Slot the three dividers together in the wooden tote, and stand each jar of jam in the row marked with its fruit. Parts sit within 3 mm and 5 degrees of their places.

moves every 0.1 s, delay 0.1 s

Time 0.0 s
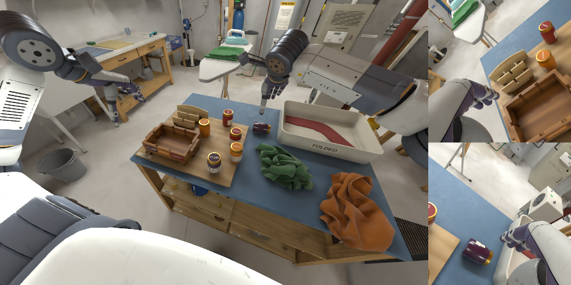C547 R546574369500600500537500593096t515488623i521606624m504606625r487607622l472604602e595538286 L431564347500600500463500407096t515512623i521394624m504394625r487393622l472396602e371570289

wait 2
Li501500500r500511501l500502501
Li502500500m501500500r500542494l502524507
Lm502500500r502564467l506554496
Li502500500r503553448l507562468
Lr502525453l504539454
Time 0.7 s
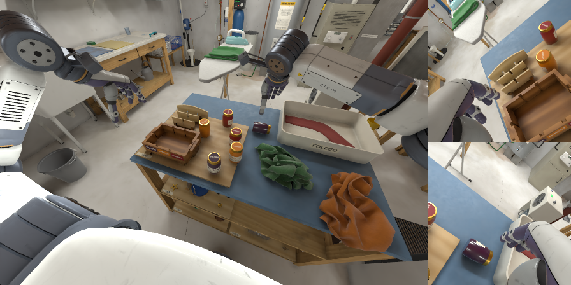C547 R546574369500600500537500593096t515488623i521606624m504606625r487607622l472604602e595538286 L431564347500600500463500407096t515512623i523394624m505394625r488448604l476435606e371570289

Lr501504475l501512464
Ll501500483
Lt500499500i500501500m500501500r500500497l501500495
R504500496 L501503503t500488501i500515501m500512500l501500497
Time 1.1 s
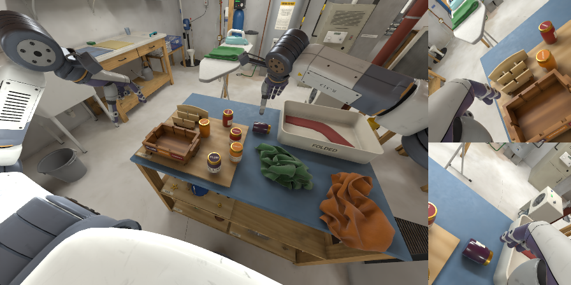C547 R546574369500600500537500593096t515488623i521606624m504606625r487607622l472604602e595538286 L431564347500600500463500407096t515512623i524395624m506394625r490460568l478461562e371570289

R509500491 L503507508l500500498
R520500481500502500500 L507515517t500485501i500513500m500512500
R531500471500504500500 L512523527t500488500i500511500m500512500
R538500464500506500500 L515530534t500487500i500512500m500512500
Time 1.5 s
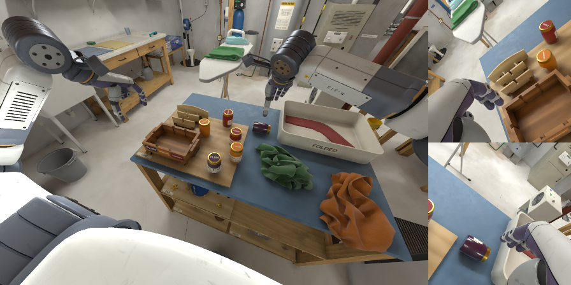C547 R552574363500600500538500592096t515488623i521606624m504606625r487607622l472604602e604538281 L433568352500600500463500407074t515498624i524411625m506407625r490460566l479461560e371567289

R540500461500507500500 L516532537t500487500i500512500m500512500
R541500460499508500500 L516534539t500488500i500512500m500512500
R541500460499508500500 L515534539t500490500i500512500m500512500e504427509
R541500460499508500500 L514533539501499500500t500491500i500512500m500512500e515423517
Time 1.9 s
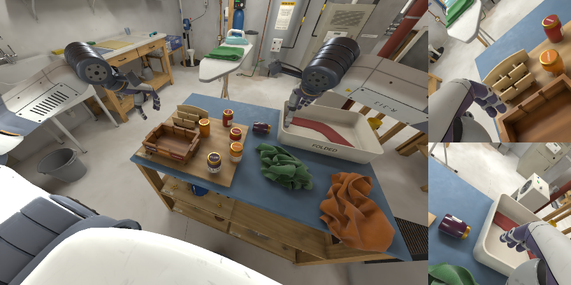C547 R568574347500600501548499588096t515488623i521606624m504606625r487607622l472604602e618539266 L440582367500600499463499407044t515483624i524426625m506422625r490460566l479461560e370545291

R542500460499508500500 L516533539t500491500i500505500m500511500
R542500461499508500500 L517533539t500492500i500504500m500505500
R541501461499508500500 L517534539t500497500m500504500
R541500460499508500500 L516535540t500501500i500501500m500501500
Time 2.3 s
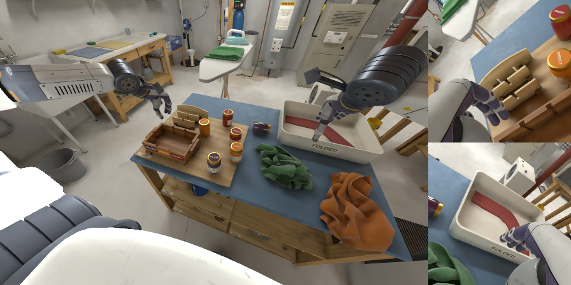C547 R585574331500600500557500582096t515488623i521606624m504606625r487607622l472604602e629541248 L445596383499600499464499407024t515473624i524434626m506434625r490460566l479461560e383524305

R540500460500508500500 L517534539t501494498i499505499m500505498r500499499l500500499
R541500460500508500500 L517533538t500499500i500501500m500501500r500499500l501500500
R541500460499508500500 L516532537t500492498i499504499m500503499r500499499l500500499
R542500460499509500500 L513526531t501488497i499505498m500505498r500500497l501500497
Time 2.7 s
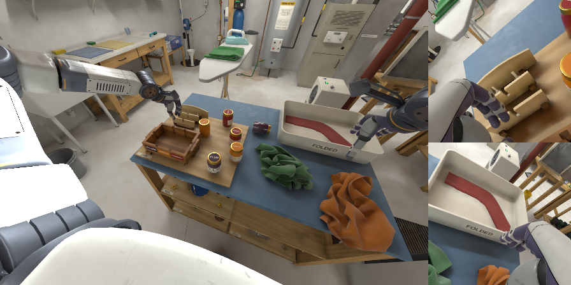C547 R602574314500600501566499575096t515488623i521606624m504606625r487607622l472604602e636543227 L452610399499600499464499407018t515470624i523437625m506437625r490460566l479461559e399525320

R541500460500509500500 L509518522t500501500i500498500m500499500r500500501l500500501
R540500460500507500500 L505509512t500505502r500500501l500500501
R539500461499506500500 Lr500500502
R532500468499504500500
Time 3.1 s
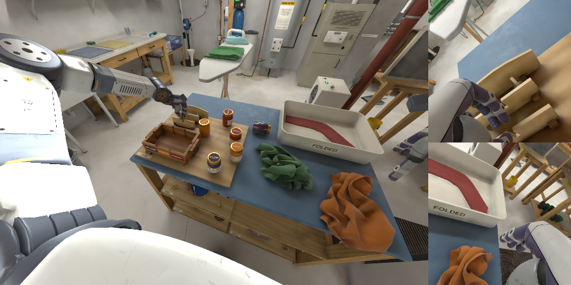C547 R619574297500600500575500567096t515488623i521606624m504606625r487607622l472604602e636547205 L456616406500600499464499407018t515469624i523436625m506436625r490460566l479461559e405528325

R522499479500502500500
R512500489
R505500496 L500501501
hold
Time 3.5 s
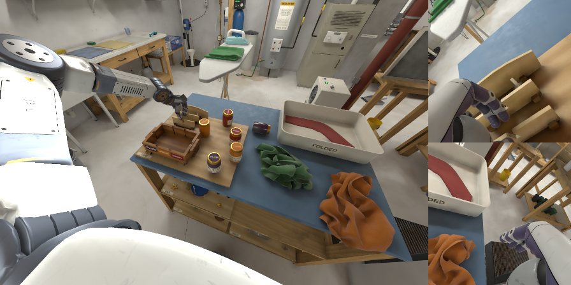C547 R627574289500600500576500565096t515488623i521606624m504606625r487607622l472604602e635548197 L456616407500600500464500407020t515471625i523436625m506436625r490460566l478461559e405528325

hold
R500500500 L500501500
L500505500
L500511501
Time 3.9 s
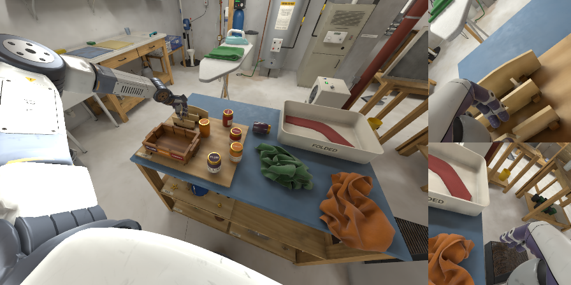C547 R627573289500600500576500565096t515488623i521606624m504606625r487607622l472604602e635548197 L456618407500600500464500407020t515471625i523436625m506436625r490460566l478461559e405528326

L500521501
L500528501
L499525501
L500517501
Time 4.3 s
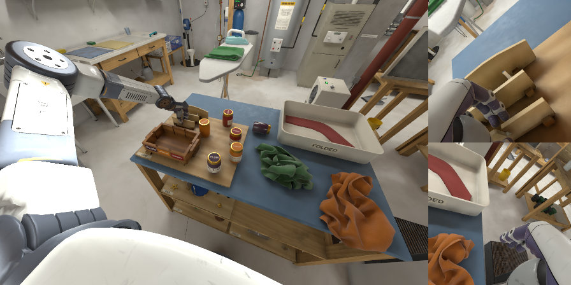C547 R627574289500600500576500565096t515488623i521606624m504606625r487607622l472604602e635548197 L455627407500600500464500407020t515471625i523436625m506436625r490460566l478461559e408532328

L500508500
hold
hold
hold
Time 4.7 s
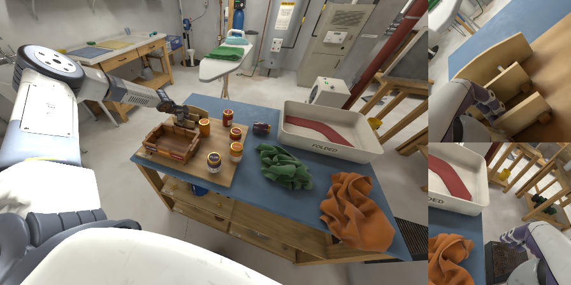C547 R627573289500600500576500565096t515488623i521606624m504606625r487607622l472604602e635548197 L456629407500600500464500407020t515471625i523436625m506436625r490460566l478461559e409533329

Lt500493499i500504500m500504500
hold
Lt500494500i500504500m500504500
Lt500497500i500504500m500504500
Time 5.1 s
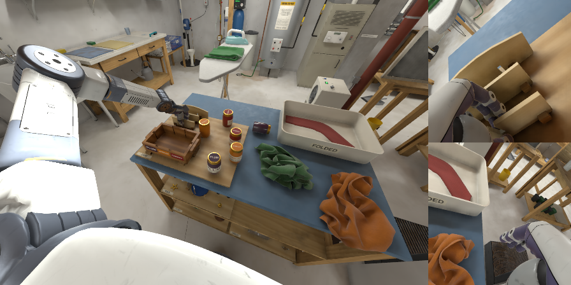C547 R627573289500600500576500565096t515488623i521606624m504606625r487607622l472604602e635548197 L456629407500600500464500407011t515465624i523439625m506439625r490460566l478461559e409533329

Lt500497500i500504500m500504500
Lt500496500i500504500m500504500
Lt500501500i500505500m500504500
Li500505500m500504500
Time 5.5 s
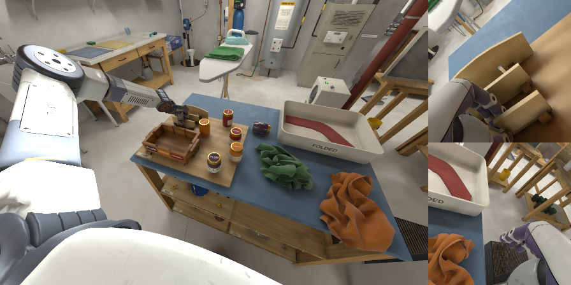C547 R627573289500600500576500565096t515488623i521606624m504606625r487607622l472604602e635548197 L456629407500600500464500407004t515463625i524444625m506444625r490460566l478461559e409533329

Li500505500m500504500
Li500500499m500505500
Lt500493498i500501499m500500499
Lt501488497i499502499m500501499r500500497l501499498
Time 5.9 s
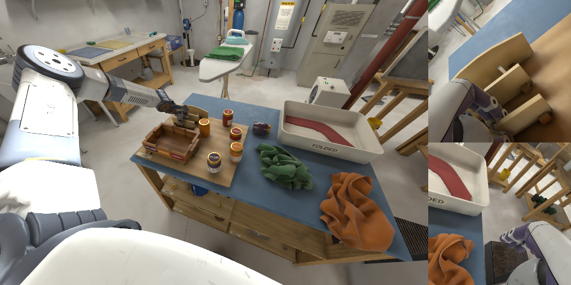C547 R627574289500600500576500565096t515488623i521606624m504606625r487607622l472604602e635548197 L456629407500600500464500407004t515466624i524446625m506447626r490460566l478461559e409533329

L500499500t501486495i499505498m500502497
L500492500t501489497m500505498r500500497l501499497
L500483499i498507497m500506497r500500497
L500469496500504500500r500500497l500500498
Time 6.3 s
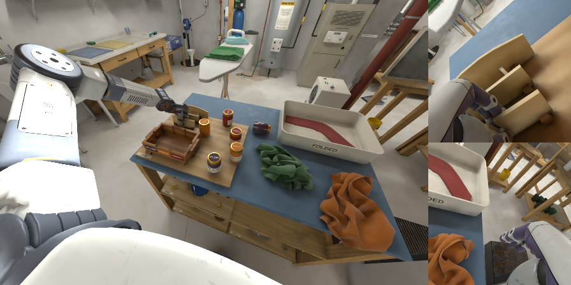C547 R627574289500600500576500565096t515488623i521606624m504606625r487607622l472604602e635548197 L455625407500600500464500407002t515463624i524446625m506446625r490460563l479460556e408531328

L501459491500510499500r500500497l500500498
L500463486500520499500
L500474482500528500500r500499497l500499498e471512483
L500483478500533500500e477512486
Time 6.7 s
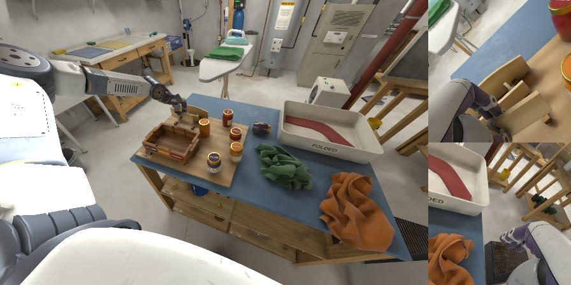C547 R627573289500600500576500565096t515488623i521606624m504606625r487607622l472604602e635548197 L456610401500600501437500422002t515463624i523446625m507446625r490459559l479459554e397532321

L501487475500535499500e483509489
L501491472500535499500r500499498l500499498e487507491
L501494471500535499500e492504494
L501498470499535499500e496503497
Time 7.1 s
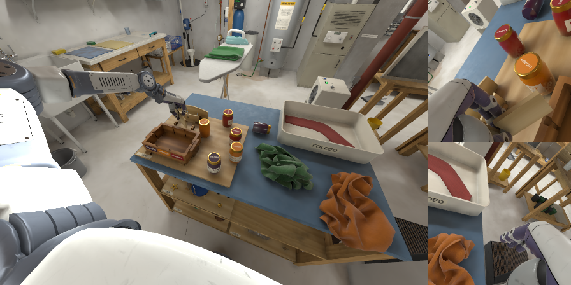C547 R627574289500600500576500565096t515488623i521606624m504606625r487607622l472604602e635548197 L456607391501600501410501456002t515463624i523446625m507446625r490458557l478458552e391534317

L501500471499535499500i499506498r499499499l500500499e499504500
L500502471499535499500e500505501
L500503471499534499500e503502503
L500506470499534499500e506499505
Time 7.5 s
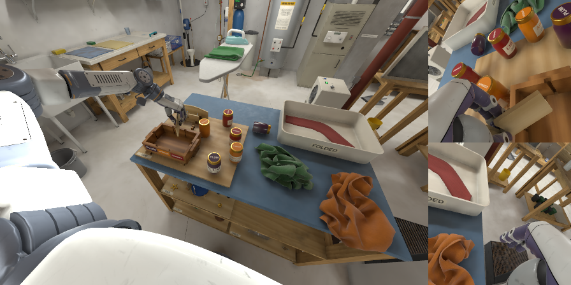C547 R627574289500600500576500565096t515488623i521606624m504606625r487607622l472604602e635548197 L456607377503600500401503510002t515463624i523446625m507446625r490458556l478458551e391535317

L501507470500532500500
L501508473500521500500
L500507478499510500500
L499504487
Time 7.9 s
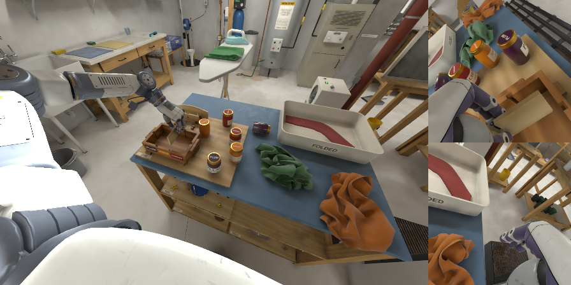C547 R627574289500600500576500565096t515488623i521606624m504606625r487607622l472604602e635548197 L456610368503600500406503535002t515463624i523446625m507446625r490458556l478458551e390536317

hold
hold
hold
L501503500499501500500
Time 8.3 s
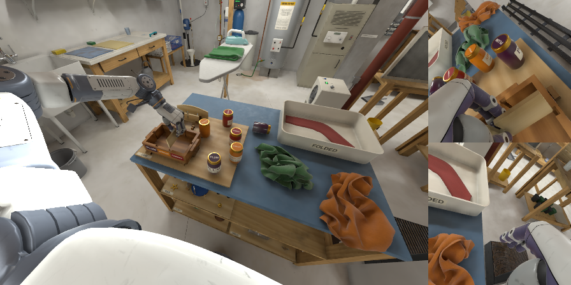C547 R627574289500600500576500565096t515488623i521606624m504606625r487607622l472604602e635548197 L456610366503600499407503535002t515463624i523446625m507446625r490458556l478458551e390536317

L501506500
L501509500499501500500
L501511500e506498505
L500515500e507498506
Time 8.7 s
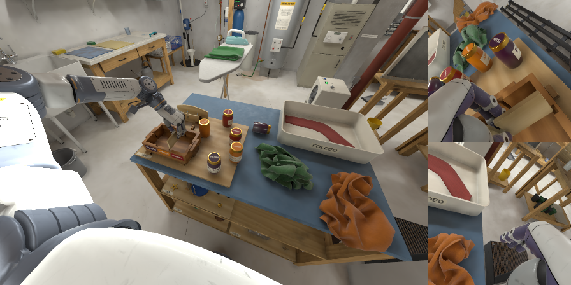C547 R627574289500600500576500565096t515488623i521606624m504606625r487607622l472604602e635548197 L457614366503600497407504537002t515463624i523446625m507446625r490458556l478458551e392536318

L500519500e506500505
L500522500
L500521500
L500518500e507501506
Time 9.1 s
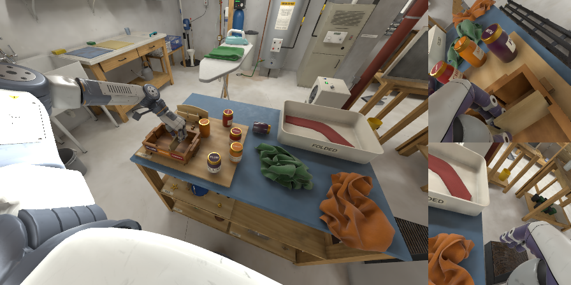C547 R627574289500600500576500565096t515488623i521606624m504606625r487607622l472604602e635548197 L457622366503600497407504537002t515463624i523446625m507446625r490458556l478458551e394538321

L500514500e509496506
L500509501e507495504
L500506500e504499503
L500504500e503499502
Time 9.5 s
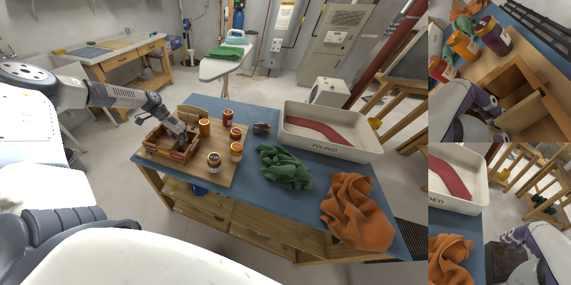C547 R627574289500600500576500565096t515488623i521606624m504606625r487607622l472604602e635548197 L457626367503600498407504537002t515463624i523446625m507446625r490458556l478458551e397536323

L499503500
hold
hold
L500502500
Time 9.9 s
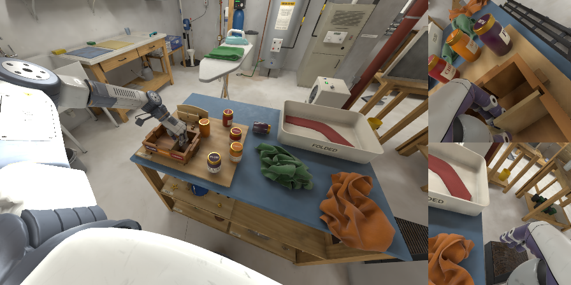C547 R627573289500600500576500565096t515488623i521606624m504606625r487607622l472604602e635548197 L457627367503600498407504537002t515463624i523446625m507446625r490458556l478458551e398536323

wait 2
L500500500t500495499i500503499m500502499
Lt500499500i500500501m500501500
Lt500502500i500498500m500498500
Lt500504500i500496500m500496500
